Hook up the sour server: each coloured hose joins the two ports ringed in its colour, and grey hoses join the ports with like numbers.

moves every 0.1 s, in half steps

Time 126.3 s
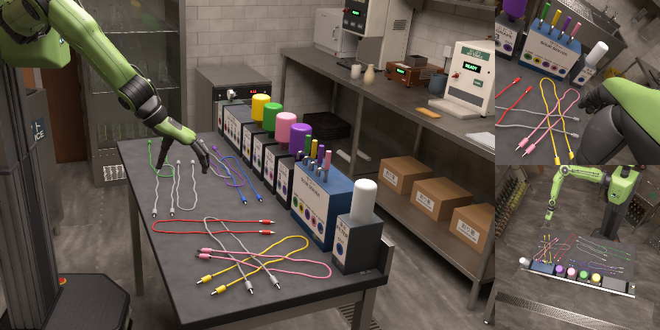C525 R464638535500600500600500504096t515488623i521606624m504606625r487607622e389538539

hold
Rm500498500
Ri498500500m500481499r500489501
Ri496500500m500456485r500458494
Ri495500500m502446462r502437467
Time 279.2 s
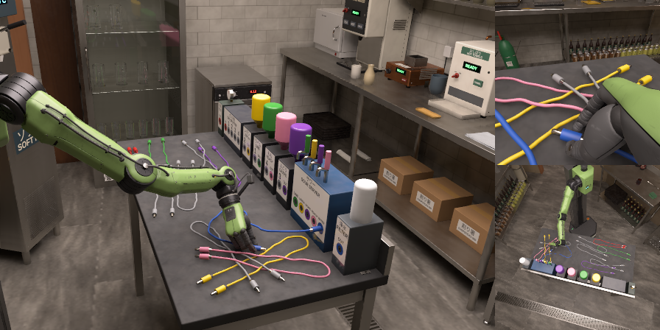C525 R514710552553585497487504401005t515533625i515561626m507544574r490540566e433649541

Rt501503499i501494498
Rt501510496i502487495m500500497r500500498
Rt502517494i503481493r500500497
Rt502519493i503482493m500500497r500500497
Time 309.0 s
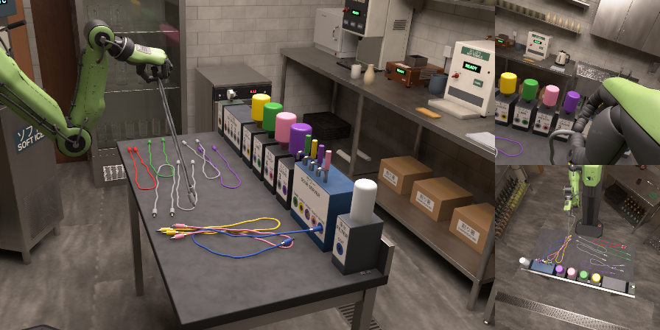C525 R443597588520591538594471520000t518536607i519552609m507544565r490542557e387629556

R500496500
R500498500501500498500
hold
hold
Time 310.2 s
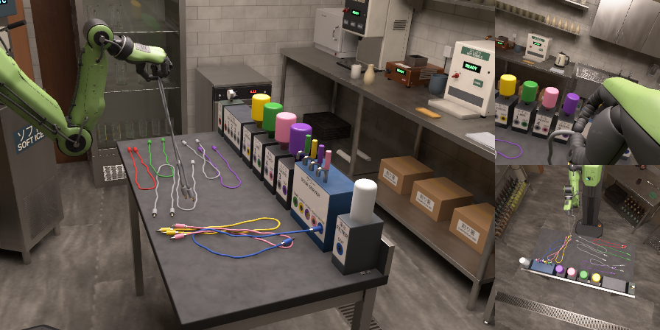C525 R443596588520590538593470520000t518536607i519552609m507544565r490542557e387629556

hold
hold
hold
hold
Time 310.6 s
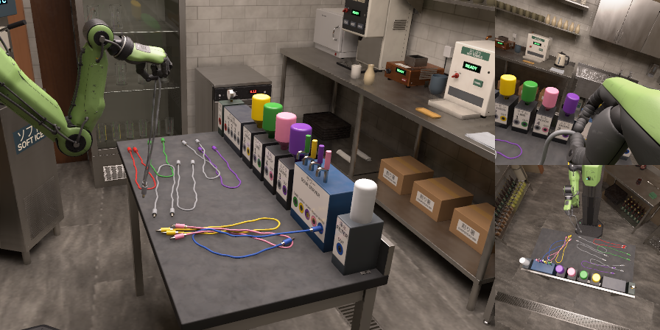C525 R443596588520590538593470520000t518536607i519552609m507544565r490542557e387629556

hold
hold
hold
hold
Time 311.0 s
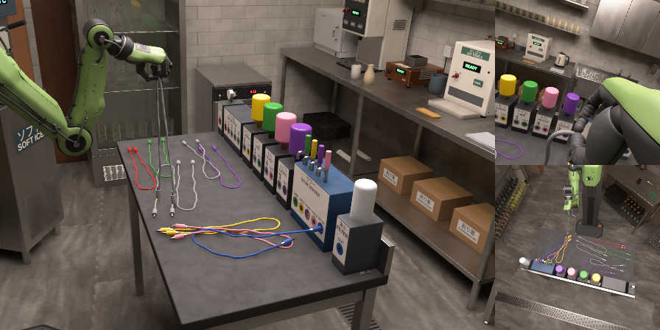C525 R443596588520590538593470520000t518536607i519552609m507544565r490542557e387629556

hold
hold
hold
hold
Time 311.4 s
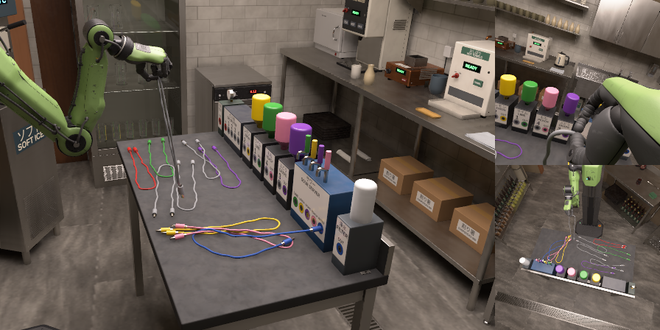C525 R443596588520590538593470520000t518536607i519552609m507544565r490542557e387629556

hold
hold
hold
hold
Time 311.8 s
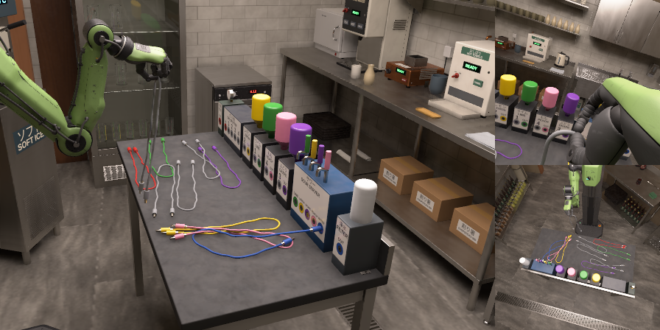C525 R443596588520590538593470520000t518536607i519552609m507544565r490542557e387629556

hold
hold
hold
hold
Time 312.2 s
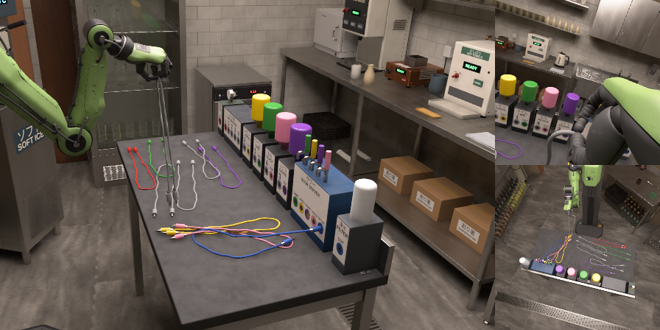C525 R443596588520590538593470520000t518536607i519552609m507544565r490542557e387629556

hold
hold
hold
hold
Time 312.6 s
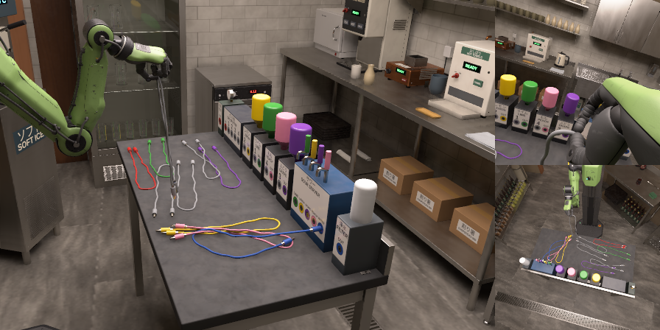C525 R443596588520590538593470520000t518536607i519552609m507544565r490542557e387629556

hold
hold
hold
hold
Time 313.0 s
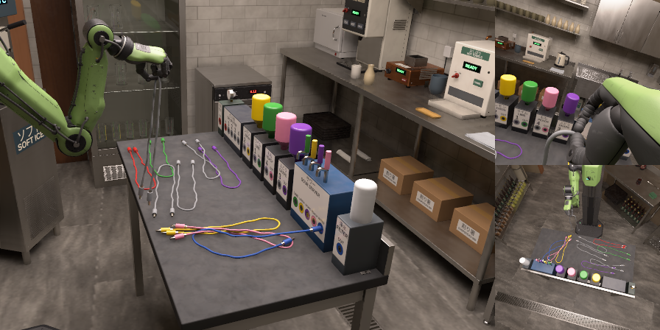C525 R443596588520590538593470520000t518536607i519552609m507544565r490542557e387629556

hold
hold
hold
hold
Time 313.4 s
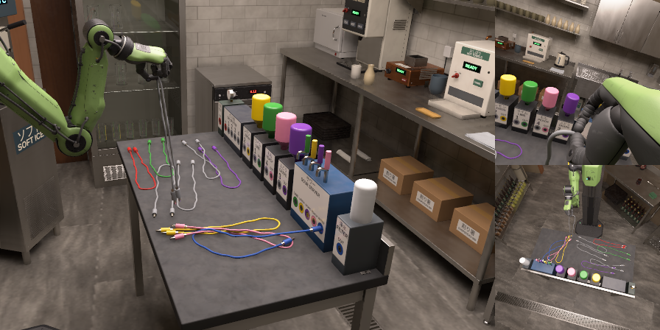C525 R443596588520590538593470520000t518536607i519552609m507544565r490542557e387629556

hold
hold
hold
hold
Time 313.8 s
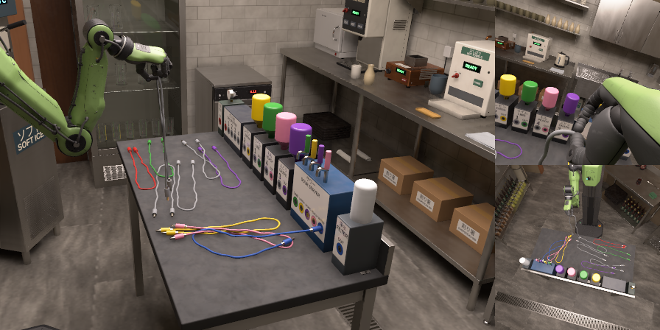C525 R443596588520590538593470520000t518536607i519552609m507544565r490542557e387629556

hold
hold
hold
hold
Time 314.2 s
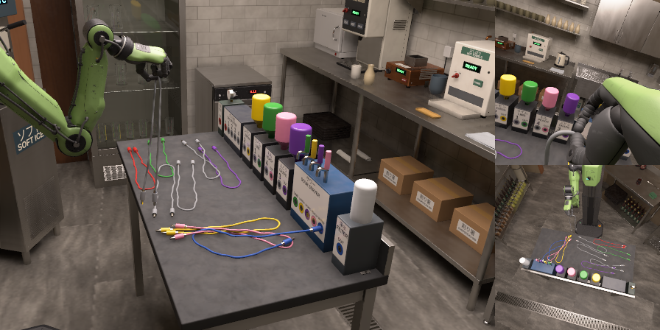C525 R443596588520590538593470520000t518536607i519552609m507544565r490542557e387629556

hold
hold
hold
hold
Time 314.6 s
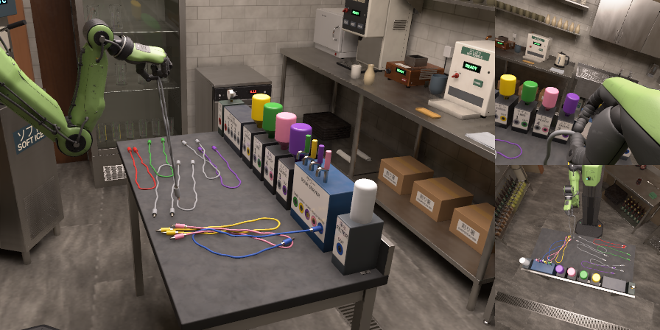C525 R443596588520590538593470520000t518536607i519552609m507544565r490542557e387629556

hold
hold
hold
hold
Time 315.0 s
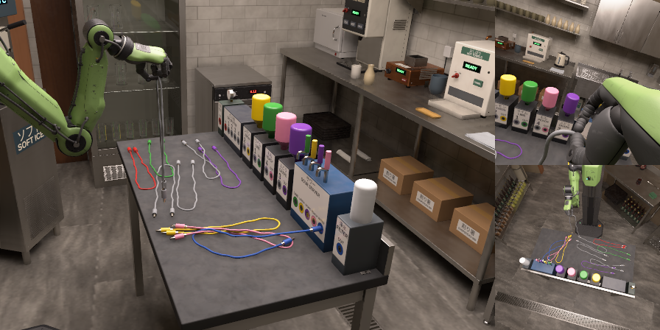C525 R443596588520590538593470520000t518536607i519552609m507544565r490542557e387629556

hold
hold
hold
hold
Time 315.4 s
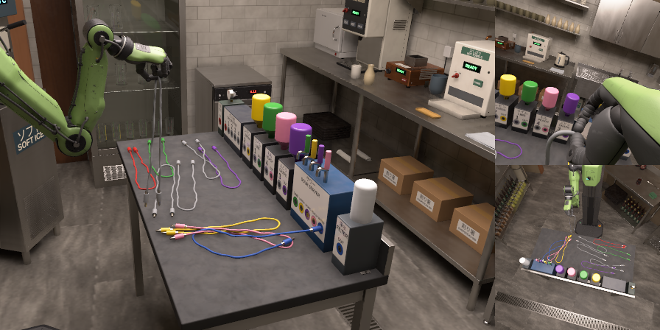C525 R443596588520590538593470520000t518536607i519552609m507544565r490542557e387629556

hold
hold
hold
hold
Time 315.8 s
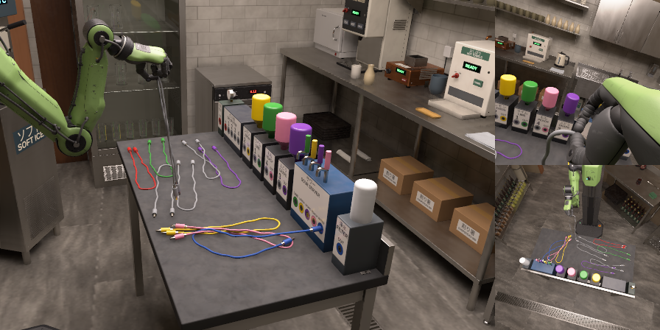C525 R443596588520590538593470520000t518536607i519552609m507544565r490542557e387629556

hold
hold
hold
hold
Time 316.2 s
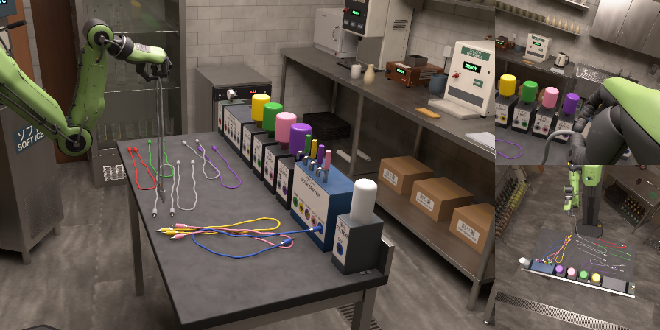C525 R443596588520590538593470520000t518536607i519552609m507544565r490542557e387629556

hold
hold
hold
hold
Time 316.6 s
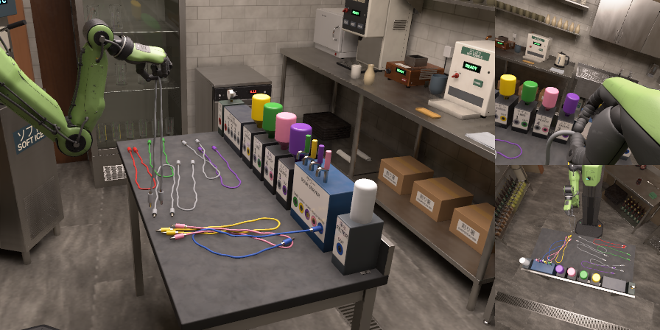C525 R443596588520590538593470520000t518536607i519552609m507544565r490542557e387629556

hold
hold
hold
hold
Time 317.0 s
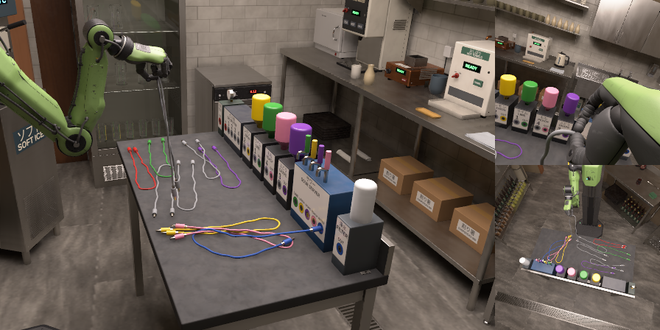C525 R443596588520590538593470520000t518536607i519552609m507544565r490542557e387629556

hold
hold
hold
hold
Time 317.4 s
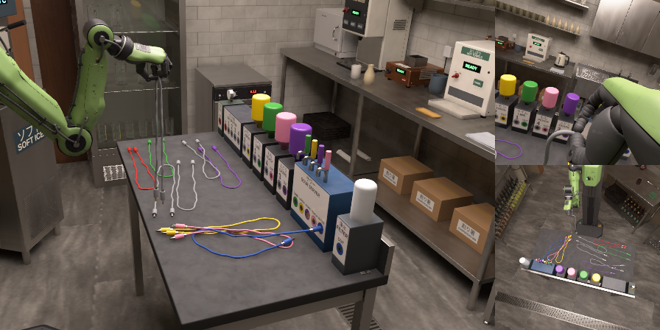C525 R443596588520590538593470520000t518536607i519552609m507544565r490542557e387629556

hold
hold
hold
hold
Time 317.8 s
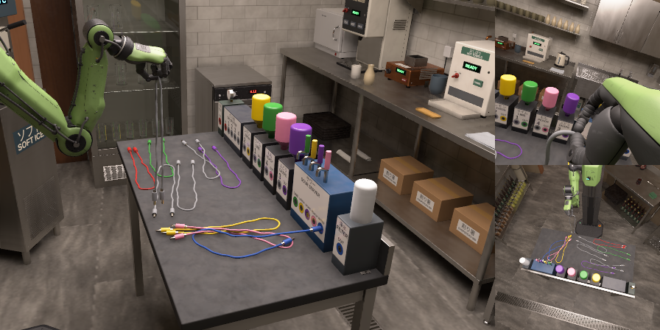C525 R443596588520590538593470520000t518536607i519552609m507544565r490542557e387629556

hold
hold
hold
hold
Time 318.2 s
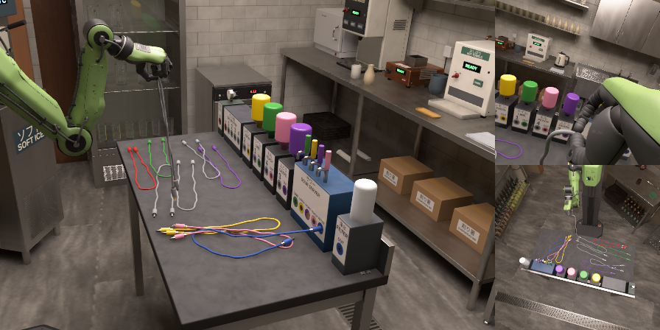C525 R443596588520590538593470520000t518536607i519552609m507544565r490542557e387629556

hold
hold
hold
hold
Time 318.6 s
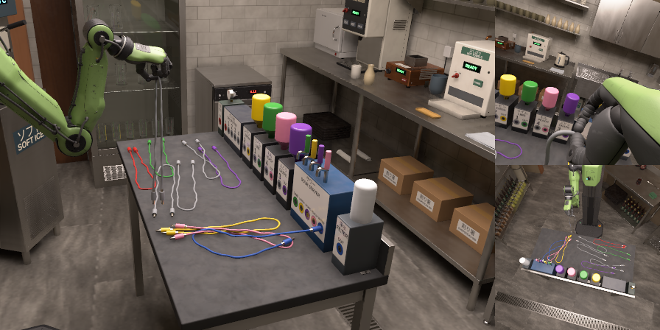C525 R443596588520590538593470520000t518536607i519552609m507544565r490542557e387629556

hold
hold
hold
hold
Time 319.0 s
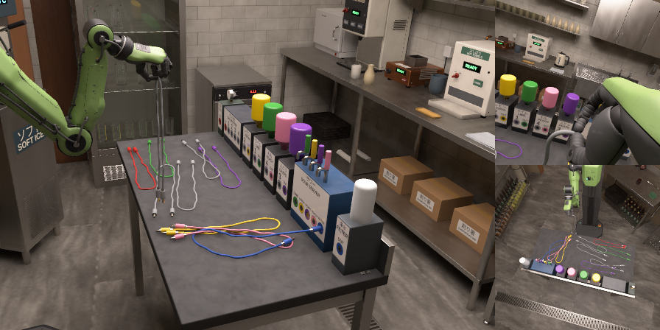C525 R443596588520590538593470520000t518536607i519552609m507544565r490542557e387629556

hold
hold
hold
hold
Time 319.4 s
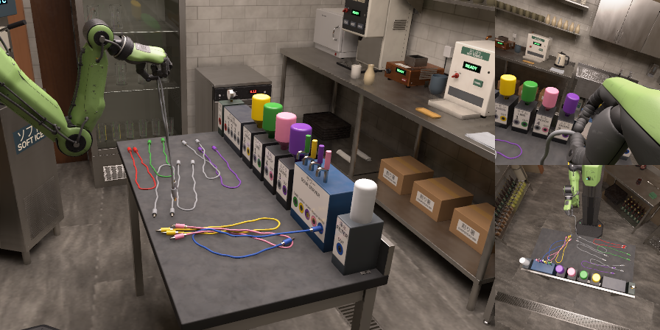C525 R443596588520590538593470520000t518536607i519552609m507544565r490542557e387629556

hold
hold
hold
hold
